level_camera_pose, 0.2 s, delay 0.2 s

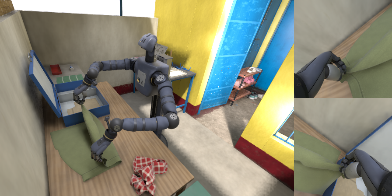R -423 588 852, 0 100 0, -84 0 -55, 0, tips 16 44 123, 20 59 126, 3 58 126, -12 51 122, -27 53 109. L -217 712 518, 0 100 0, 84 0 55, 0, tips 15 -45 121, 19 -58 126, 5 -54 124, -12 -51 122, -28 -53 109. Base. Camera 806, 4 52 85, 100 -7 0
R394647463500600500416500445000t500500500i500500500m500500500r500500500l500500500 L446678380500600500584500555000t500500500i500500500m500500500r500500500l500500500 B500500500

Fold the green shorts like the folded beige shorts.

R394647463500600501416500445000t503525487i500481492m501490495 L445678379500600500584500555000t504477488i500519492m500506497
